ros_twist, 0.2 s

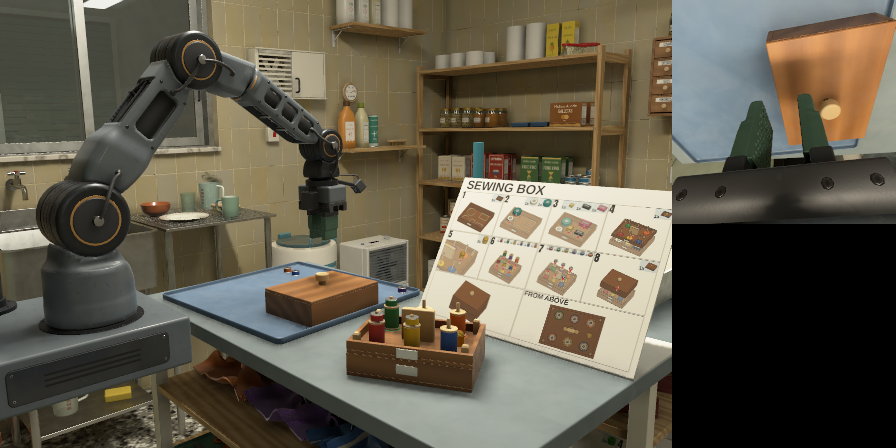R 557 12 149, 0 -1 -100, 10 -100 1, 26. Base. Camera -229 -947 381, 64 75 -17, 76 -65 -2

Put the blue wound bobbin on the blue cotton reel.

twist: {linear: {x: 0.081, y: 0.224, z: 0.002}, angular: {x: 0.01, y: 0.00, z: -0.12}}
gripper: {position: 0.026}
cmd_vel: {linear: {x: 0.000, y: 0.000}, angular: {z: 0.00}}
